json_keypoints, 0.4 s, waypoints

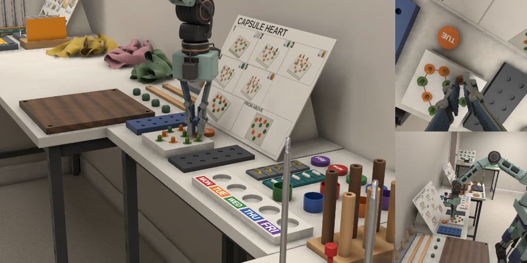R 598 -80 47, 0 -1 -100, 64 -77 1, 10. Base. Camera -197 -1340 535, 51 80 -32, 84 -54 0
{"arm": {"points": [597.4, -79.2, 166.9, 588.3, -68.8, 46.7, 607.5, -91.8, 47.0]}, "base": [0.0, 0.0, 0.000]}

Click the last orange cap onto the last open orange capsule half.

{"arm": {"points": [597.9, -79.0, 169.3, 583.8, -63.1, 49.1, 612.2, -97.2, 49.5]}, "base": [-0.1, 0.0, 0.000]}
